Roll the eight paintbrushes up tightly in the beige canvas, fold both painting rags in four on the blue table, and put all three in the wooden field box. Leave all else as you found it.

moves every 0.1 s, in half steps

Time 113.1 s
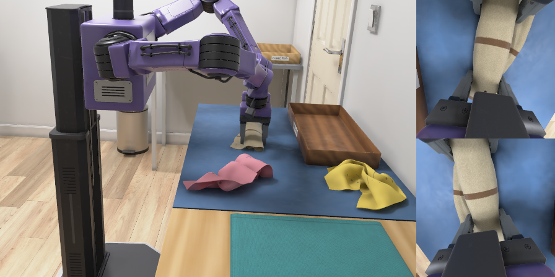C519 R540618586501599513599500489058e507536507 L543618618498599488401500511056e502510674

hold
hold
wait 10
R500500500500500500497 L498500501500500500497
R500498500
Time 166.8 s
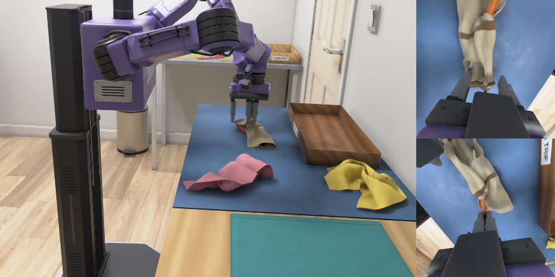C519 R537601585500600499598500481007e505523511 L533612621500599489400499494062e495500676

hold
L497506500500500503497
hold
L496506501501500502497
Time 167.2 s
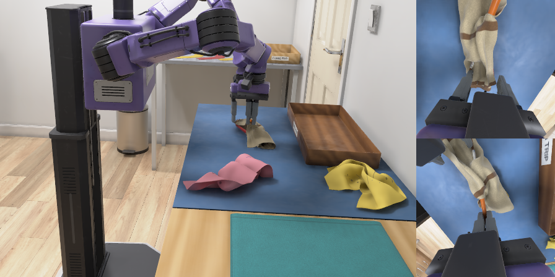C519 R537601585500600500598500482007e505523511 L534612621500599489400500494056e495500676

hold
L496506501501502502497
hold
L496504501500502503497
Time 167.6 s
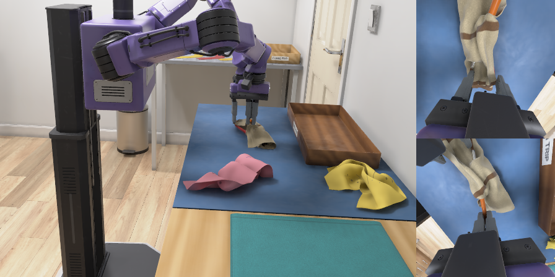C519 R537601585500600500598500482007e505523511 L533612621501599490400500494051e495500675

hold
L497504500501500504497
hold
L497504500500502503497
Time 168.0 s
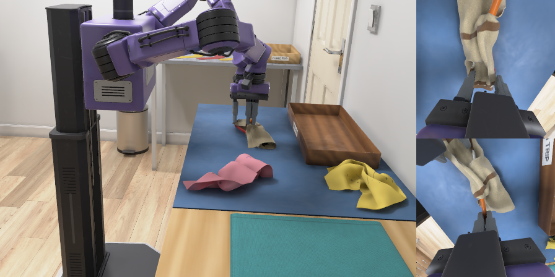C519 R536601585500600500598500482007e505523511 L533612621500599490400500493046e495500675

L497506500500502503500
hold
hold
hold
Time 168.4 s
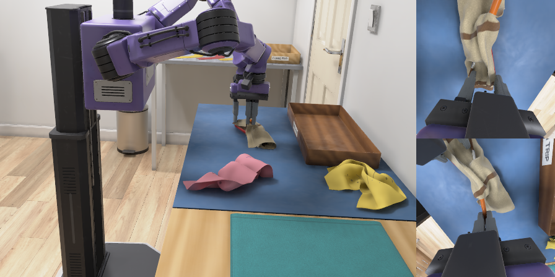C519 R536601585500600499598500482007e505523511 L534612621500599489400500494043e495500675

L496504501500500503482
hold
L500500500
hold
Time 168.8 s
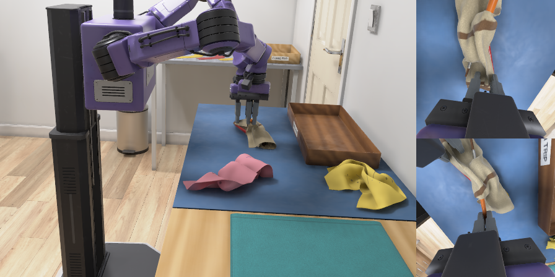C519 R537601585500600500598500481007e505523511 L533613621499599489400499494025e495500676

hold
hold
L500500500500502500475
hold
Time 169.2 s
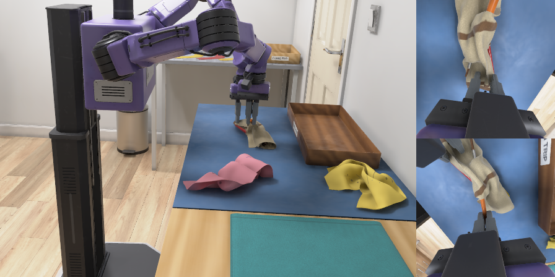C519 R537601585500600500598500481007e505523511 L533612621499599489400498494025e495501676

hold
hold
hold
hold
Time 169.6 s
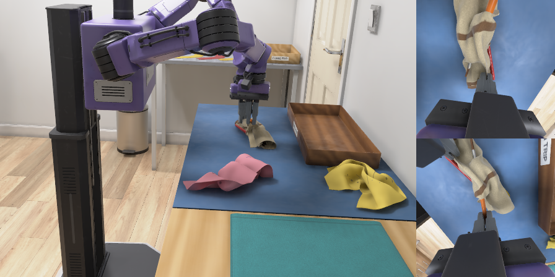C519 R537601585500600500598500481007e505523511 L533612621499599489400499495003e496501676

hold
hold
hold
hold
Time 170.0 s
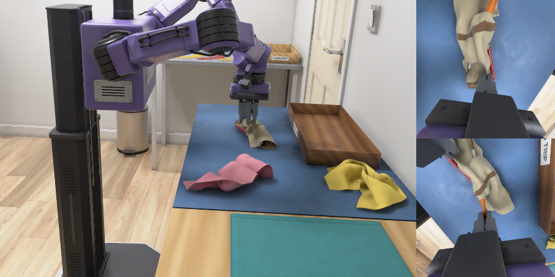C519 R537601585500600500598500481007e505523511 L533612621499599489400499494003e496501676

hold
hold
hold
hold
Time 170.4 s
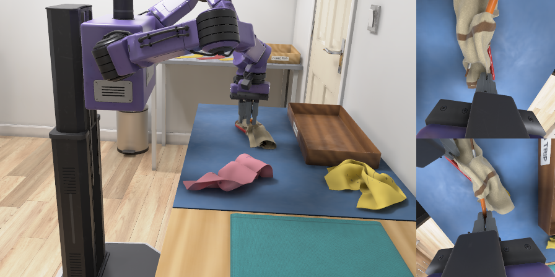C519 R537601585500600500598500481007e505523511 L533612621499599489400499494003e495501676

hold
hold
hold
hold
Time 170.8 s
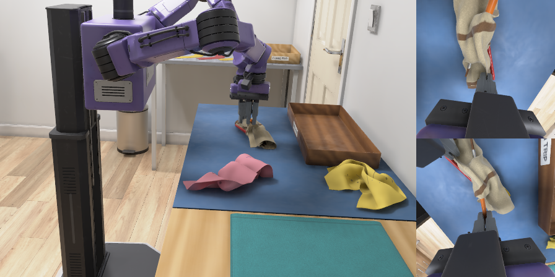C519 R537601585500600500598500481007e505523511 L533612621499599489400499494003e496501676

hold
hold
hold
hold
hold
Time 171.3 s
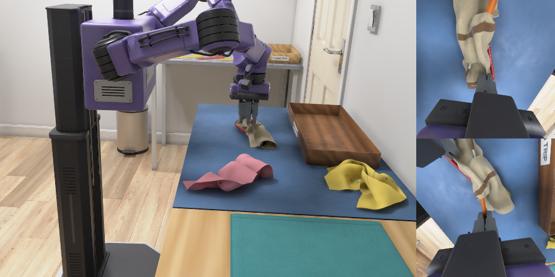C519 R537601585500600500598500481007e505523511 L533612621499599489400499494003e496501676

hold
hold
hold
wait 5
R500498497
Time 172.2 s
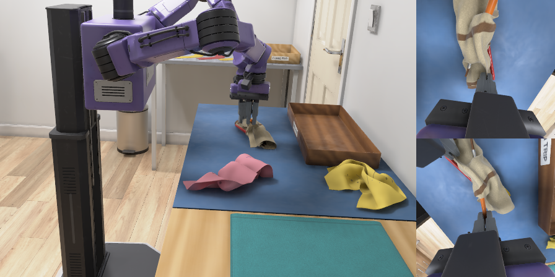C519 R537601585500600500598500481007e505523511 L533612621499599489400499494003e496501676

R499498496 L501498502
R499498490 L504498502
R498498486 L507496502
R497498481 L507496502
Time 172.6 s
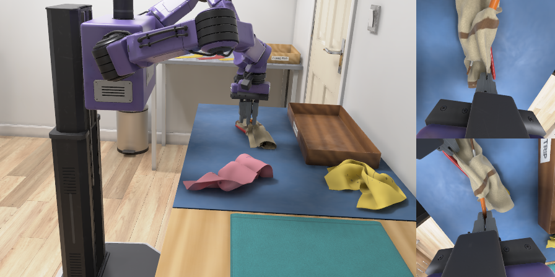C519 R537601583500600500598500481007e505523510 L534612622499599489400499494003e496501676

R497496481 L507496502
R496496480 L507496502
R496496480 L510496502
R496496480 L510496502
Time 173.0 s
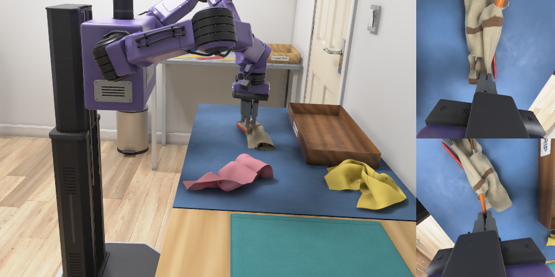C519 R536600580500600500598500481007e503522507 L535611622499599489400499494003e496501676

R499496480 L510496502
R497496479 L508496503
R497496479 L507498505
R497498479 L508496503
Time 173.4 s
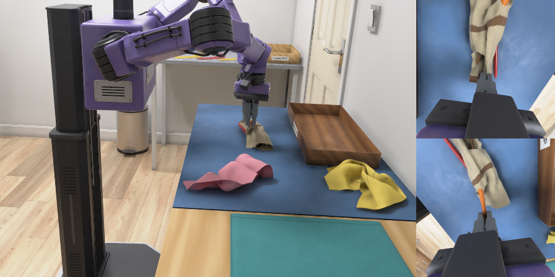C519 R536600577500600500598500481007e502522504 L537611622499599489400498495003e496501677

R497498481 L508496503
R498498483e494506487
R498496489 L504498502
hold
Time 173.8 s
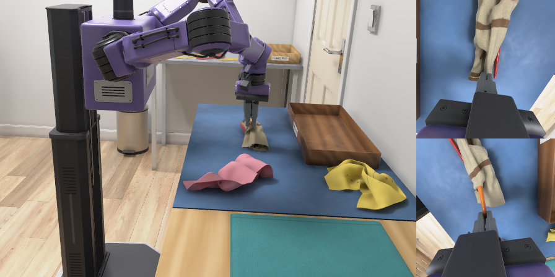C519 R535599574500600500598500481007e500522501 L538610622499599489400498495003e496502677

hold
hold
hold
hold
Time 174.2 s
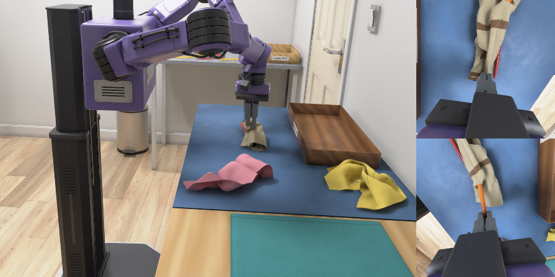C519 R535599574500600500598500481007e500522501 L538610623499599489400499495003e496502677

hold
hold
hold
hold
hold
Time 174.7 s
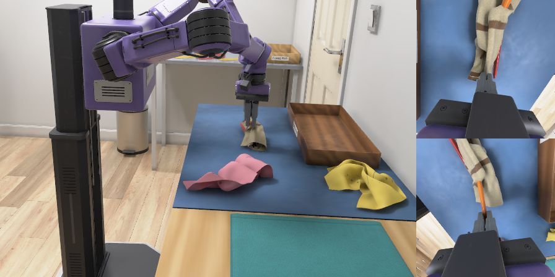C519 R535599574500600500598500481007e500522501 L538610623499599489400499495003e496502677

hold
hold
hold
hold
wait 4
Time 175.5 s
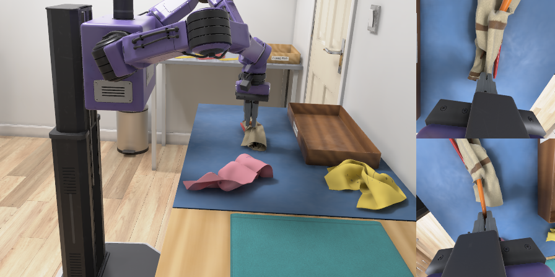C519 R535599574500600500598500481007e500522501 L538610623499599489400499495003e496502677

hold
hold
hold
hold
hold
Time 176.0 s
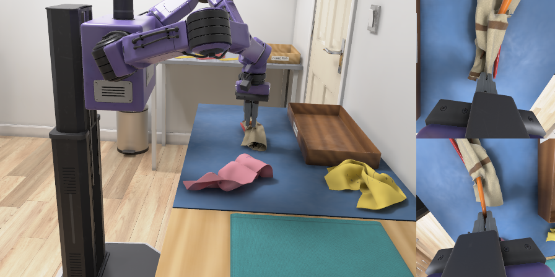C519 R535599574500600500598500481007e500522501 L538610623499599489400499495003e496502677

hold
hold
hold
hold
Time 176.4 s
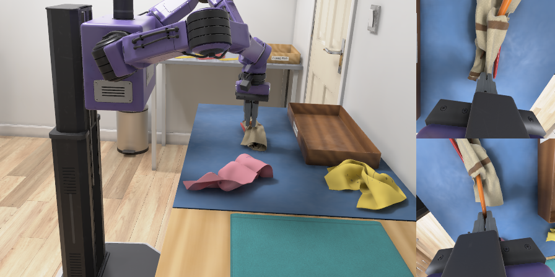C519 R535599574500600500598500481007e500522501 L538610623499599489400499495003e496502677

hold
hold
hold
hold
R500500497
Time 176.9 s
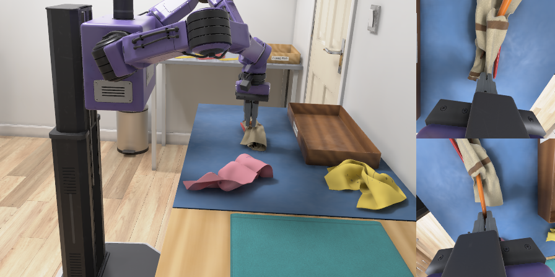C519 R535599574500600500598500481007e500522501 L538610623499599489400499495003e496502677

R498500494
R498498489
R497498484
R496496477
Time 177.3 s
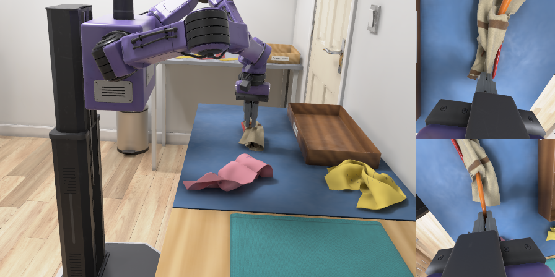C519 R535599572500600500598500481007e499522500 L538610623499599489400499495003e496502677

R495496473
R495496470
R494496468
R494496468
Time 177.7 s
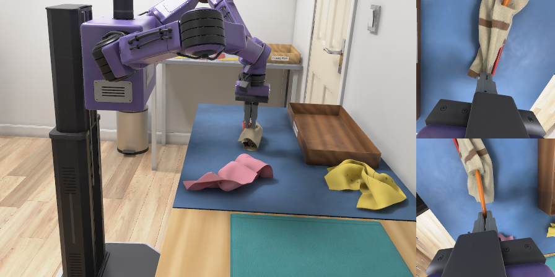C519 R534599568500600500598500481007e497522496 L538610622499599489400499495003e496502677

R494496468
R495496467
R495496467e482508476
R495494467e482508476
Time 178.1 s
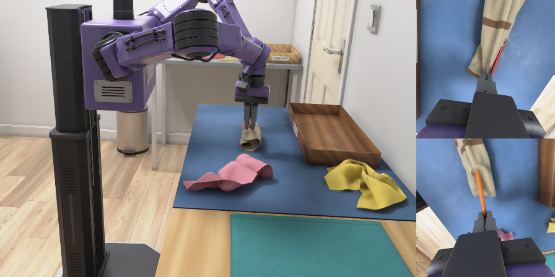C519 R534598563500600500598500481007e493523492 L538610622499599489400498495003e496502677

R494494468e482508476
R494494468
R494496468
R494496468
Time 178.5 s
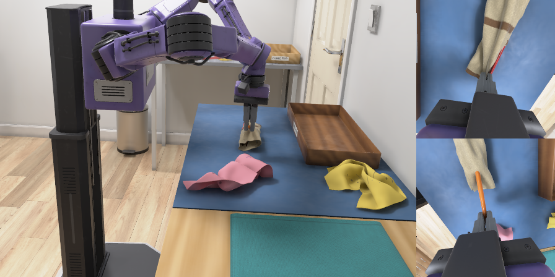C519 R532597557500600500598500481007e490524487 L538610622499599489400499495003e496502677

R495496470
R497496469
R497496469
R494496468
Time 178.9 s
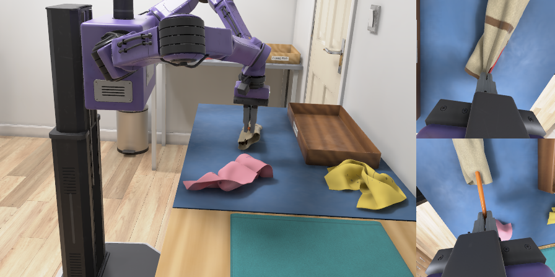C519 R532597552500600500598500481007e486525484 L538610623499599489400498495003e496502677

R494496468
R495496473
R496496477
R498496483
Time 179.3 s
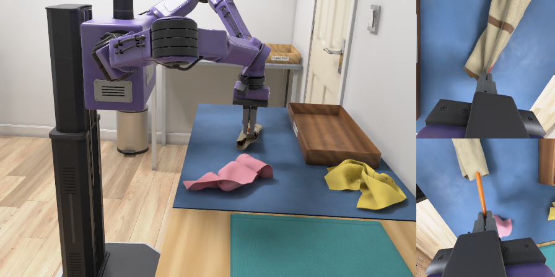C519 R531596548500600500598500481007e483525481 L538610622499599489400499495003e496502677

R498498489
R499498493
hold
hold
